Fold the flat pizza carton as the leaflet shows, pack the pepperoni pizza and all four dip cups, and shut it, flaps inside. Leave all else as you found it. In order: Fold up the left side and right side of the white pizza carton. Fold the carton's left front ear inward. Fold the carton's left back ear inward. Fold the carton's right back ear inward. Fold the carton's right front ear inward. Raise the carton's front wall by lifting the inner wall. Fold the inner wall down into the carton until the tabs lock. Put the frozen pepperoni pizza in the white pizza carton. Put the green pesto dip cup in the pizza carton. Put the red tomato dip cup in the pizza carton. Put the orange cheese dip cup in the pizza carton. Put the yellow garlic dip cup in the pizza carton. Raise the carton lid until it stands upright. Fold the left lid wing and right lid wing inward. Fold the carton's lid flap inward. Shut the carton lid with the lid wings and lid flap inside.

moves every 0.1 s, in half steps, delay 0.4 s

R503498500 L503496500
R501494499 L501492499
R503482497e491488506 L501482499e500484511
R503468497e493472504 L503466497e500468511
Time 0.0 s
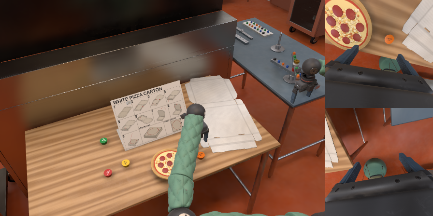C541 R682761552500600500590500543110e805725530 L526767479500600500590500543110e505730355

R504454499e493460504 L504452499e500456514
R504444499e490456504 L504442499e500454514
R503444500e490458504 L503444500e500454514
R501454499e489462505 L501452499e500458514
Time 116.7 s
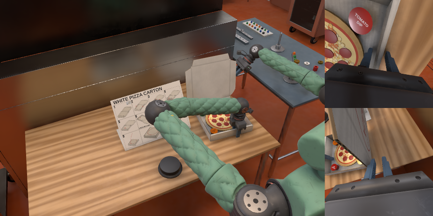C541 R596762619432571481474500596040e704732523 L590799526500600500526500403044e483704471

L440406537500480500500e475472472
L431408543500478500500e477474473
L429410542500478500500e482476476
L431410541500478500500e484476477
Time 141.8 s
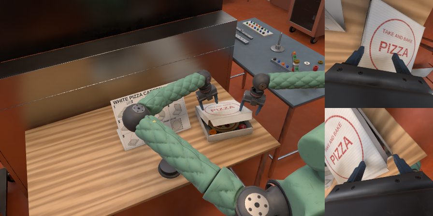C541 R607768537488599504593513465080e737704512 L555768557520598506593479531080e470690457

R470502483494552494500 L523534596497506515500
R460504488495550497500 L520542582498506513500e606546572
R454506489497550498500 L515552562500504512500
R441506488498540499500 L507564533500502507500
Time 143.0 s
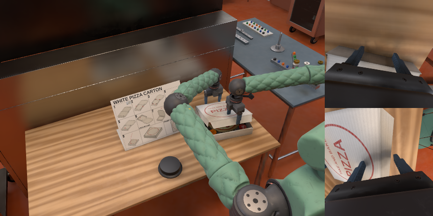C541 R579771527501600500538500408080e703698521 L565796591500600500597500523080e504704484

R494522520506498502500
R498526511508500503500
R500528500511500505500
R503530492
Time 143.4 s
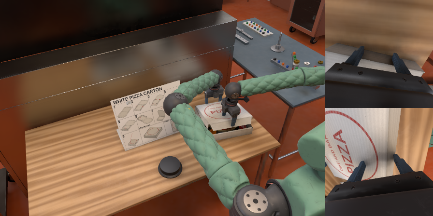C541 R577776531498600505538505408081e703701522 L566796590500600500597500523080e504705484

R503526488500498500500
R503524485491498496500
R502520487486498493500e482522505
R501520491486498493500e482522505
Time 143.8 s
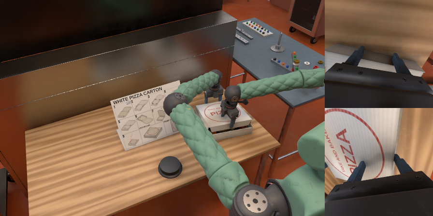C541 R577781533496599510538511408081e703704522 L565796591500600500597500523080e504705484

R501520496489500495500e482524505
R502514497492500497500
R502506497497500498500
hold
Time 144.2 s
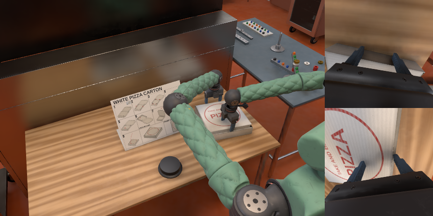C541 R577787531498600505539505408080e702707523 L565797590500600500597500523080e504705484

hold
R504462498 L498480511
R510422499 L493458522
R533408505e533464490 L494426513
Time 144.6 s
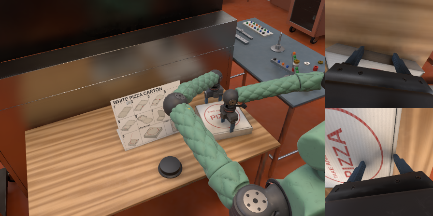C541 R577789531500600500539500408080e701708523 L565796590500600500597500523080e504704484

R560424510e555470486 L495406497
R585438517e577480481 L488400475e490462489
R594448521e584490478 L478410460e475462479
R600454522e586494475 L468416446e460462469
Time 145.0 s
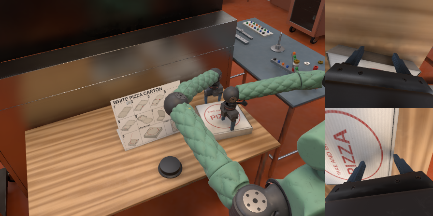C541 R578782531500600500539500408080e702705523 L565793593500600500597500523080e505704484

R598454521e585496472 L464420438e455464463
R596454522e579496470 L462422437e455468463
R591456518e572498470 L463426440e459472464
R557470511 L476452460
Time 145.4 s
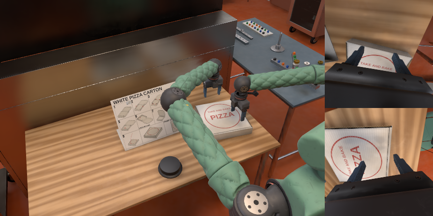C541 R593769534500600500539500408080e718698518 L562775589500600500597500523080e500693480

R522488503 L489480483
hold
R497500501
L499498497
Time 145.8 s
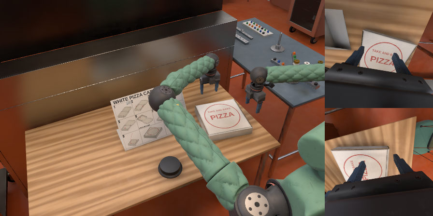C541 R615759539500600500539501408080e739696510 L554757576500600501597500523080e487682468

hold
L500492493
R499496494 L497494493
hold
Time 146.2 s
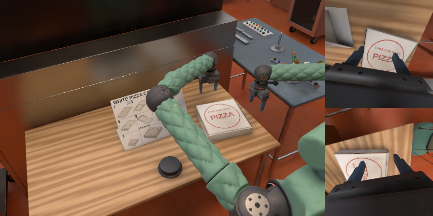C541 R616759540500600500539500408080e739696510 L554757576500600500597500523080e487682468

R499498497
hold
R499496497
hold
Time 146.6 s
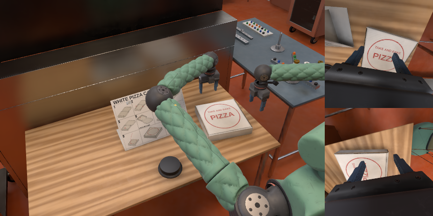C541 R616759539500600500539500408080e739696510 L554756575500600500597500523080e487682468

hold
hold
hold
hold
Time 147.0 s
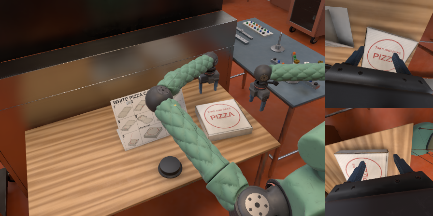C541 R616759540500600500539500408080e739696510 L554757575500600500597500523080e487682468

hold
hold
hold
hold
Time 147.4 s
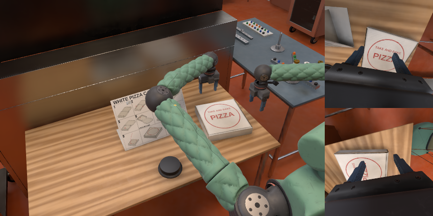C541 R616759540500600500539500408080e739696510 L553757575500600500597500523080e487682468

hold
hold
hold
